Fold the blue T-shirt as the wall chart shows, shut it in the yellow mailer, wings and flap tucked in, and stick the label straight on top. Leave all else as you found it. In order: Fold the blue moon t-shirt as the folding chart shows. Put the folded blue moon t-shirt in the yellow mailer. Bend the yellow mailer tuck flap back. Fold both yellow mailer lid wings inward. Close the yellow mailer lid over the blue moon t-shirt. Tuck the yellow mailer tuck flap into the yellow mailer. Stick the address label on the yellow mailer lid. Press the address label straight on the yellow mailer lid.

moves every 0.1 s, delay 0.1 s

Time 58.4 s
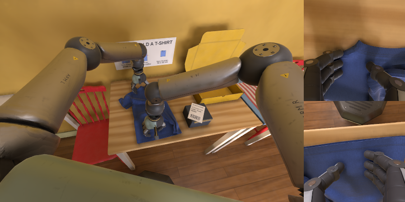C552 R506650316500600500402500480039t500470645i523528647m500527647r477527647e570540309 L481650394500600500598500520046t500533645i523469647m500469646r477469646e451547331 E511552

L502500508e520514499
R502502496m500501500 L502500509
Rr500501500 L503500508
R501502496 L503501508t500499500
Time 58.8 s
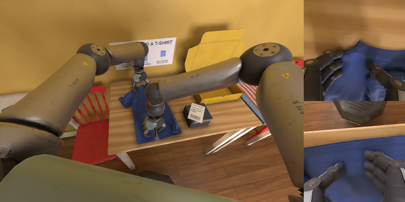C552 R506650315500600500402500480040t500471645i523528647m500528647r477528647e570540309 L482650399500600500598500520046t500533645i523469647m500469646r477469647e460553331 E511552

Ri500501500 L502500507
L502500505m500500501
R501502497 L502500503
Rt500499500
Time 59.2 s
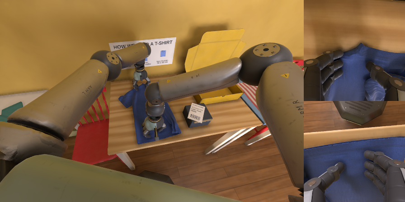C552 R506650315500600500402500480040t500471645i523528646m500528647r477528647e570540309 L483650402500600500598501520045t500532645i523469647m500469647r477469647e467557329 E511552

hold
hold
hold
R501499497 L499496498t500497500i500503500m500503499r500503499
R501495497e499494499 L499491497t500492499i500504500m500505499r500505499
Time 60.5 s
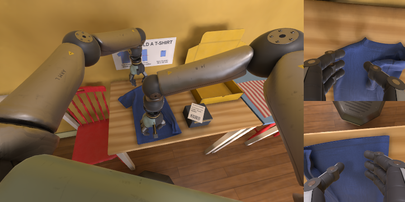C552 R505640314500600500402500480040t500470645i523528647m500528647r477528647e570533308 L479635398500600500598500520039t500529645i523472646m500472646r477472647e452543331 E511552

R501499499 L501499498
R499499498 L497498495
R496499496 L493498491
R492500495 L487500487
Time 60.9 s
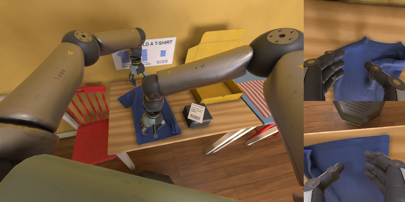C552 R504640313500600500402500480040t500470645i523528647m500528647r477528647e569533307 L479635397500600500598500520040t500529645i523472646m500472646r477472646e450542331 E511552

R490500493 L483500483
R488501492 L479500479
R486502491 L476501476
R486502491 L476503476
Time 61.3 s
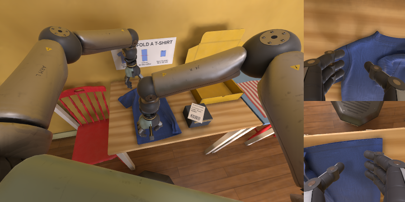C552 R499640310500600500402500480040t500470645i523528647m500528647r477528647e564534308 L470636389500600500598500520040t500529645i523472646m500472646r477472646e431539329 E511552

R487503492 L477503477
R490504493 L481504480
R493505494 L484506483
R495507495 L487509485
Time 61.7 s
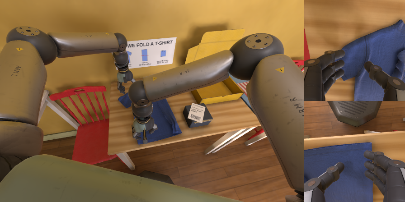C552 R495642308500600500402500480040t500470645i523528647m500528647r477528647e561536308 L462638381500600500598500520040t500529645i523472646m500472646r477472646e420539326 E511552

R496509496 L489513486
R497510496 L492517489
R498511497 L494519492
R500511498 L497517494
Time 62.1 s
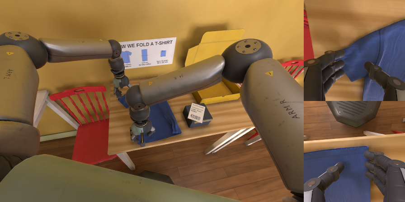C552 R492646306500600500402500480040t500470645i523528647m500528647r477528647e558539308 L457644376500600500598500520040t500529645i523472646m500472646r477472646e414542324 E511552

R501509499 L500512497
R501506499 L501507498
R500504498 L500504499
R500503498i500501500 L500502499
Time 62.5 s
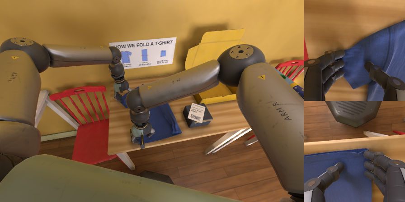C552 R492650306500600500402500480041t500470645i523528647m500528647r477528647e557542309 L456650374500600500598500520040t500529645i523472646m500472646r477472646e413545324 E511552

Rr500499500 L501501499
hold
Rt500501500
hold
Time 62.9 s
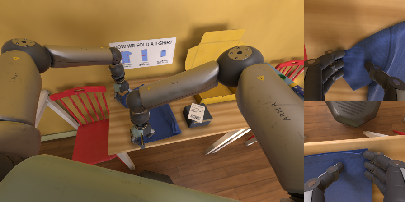C552 R492650306500600500402500480040t500470645i523527646m500528647r477528646e557542309 L456651375500600500598500520040t500529645i523472646m500472646r477472646e413545324 E511552

Ri500502501
Ri500501501m500499500r500499500 Lm500501500
Rt500504500i500497500m500496500r500496500 L500501499t500496500i500504500m500504500r500504500
Rt500505500i500496500m500495500r500495500
R501502499i500496500m500495500 Lt500496500i500504500m500504500r500504500
Rt500505500i500496500m500495500r500495500 L501501499t500496500i500504500m500504500r500504500
Rt500504500i500496500m500495500r500495500 Lt500496500i500504500m500504500r500504500
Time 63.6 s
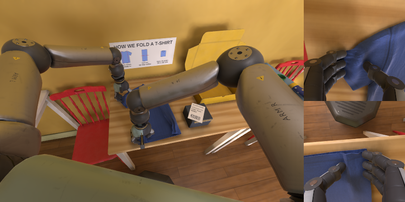C552 R492650306499600500402499480031t500474645i523523646m500523646r477523646e557542309 L456651375500600500598500520032t500526645i523476646m500476646r477476646e414546324 E511552

Rt500505500i500496500m500495500 Lt500496500i500504500m500504500r500504500
Rm500495500r500496500 Lt500496500i500504500m500504500r500504500
Rt500504500i500496500m500495500r500496500 Lt500496500i500504500m500504500
Rt500504500i500497501m500495500r500496500 Lt500496500i500504500m500504500r500504500
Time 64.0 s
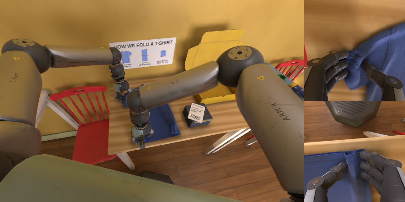C552 R492650306500600500402500480023t500478645i523520646m500519646r477519646e557542309 L456651375500600500598500520025t500522645i523480646m500480646r477480646e414546324 E511552

Rt500504500i500497501m500495500r500496500 Lt500496500i500504500m500504500
Rt500504500i500497500m500496500r500496500 Lt500496500i500504500m500504500r500503500
Rt500504500i500496500m500495500r500496500 Lt500496500i500504500r500503500
Rt500504500i500496500m500495500r500496500 Lt500496501i500504501m500504501r500503501
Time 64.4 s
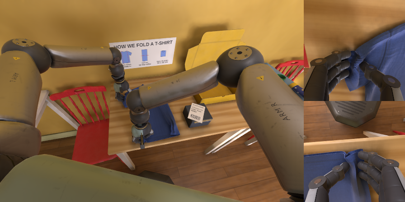C552 R492650306500600500402500480015t500482645i523516646m500514646r477515646e557542309 L456651375500600500598500520017t500519645i523485646m500484646r477483646e413546324 E511552

Rt500505500r500496500 Lt500496501i500504501r500503501
Ri500497500m500495500r500496500 Lt500496500i500505500m500504500r500504500
Rt500505500i500497501m500495500r500496500 Lt500494500i500506500m500505500r500505500
Rt500505500i500497501m500495500r500496500 Lt500494500i500506500m500505500r500505500
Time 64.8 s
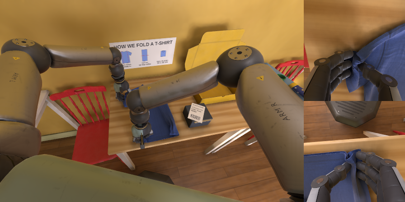C552 R492650306500600500402500480007t500485645i523512646m500510647r477511646e557542309 L456650375500600500598500520010t500515645i523489647m500487647r477487646e413546324 E511552

Rt500505500i500496501m500495500r500496500 Li500506500m500505500r500504500
Rt500505500i500496500m500494500r500496500 Lt500494500i500506499m500505500r500505500
Rt500506499i500495500m500494499r500495500 Lt500494499i500507499m500506499r500505500
Rt500501499i500495500m500499499r500495500 Lt500499499m500506499r500505500
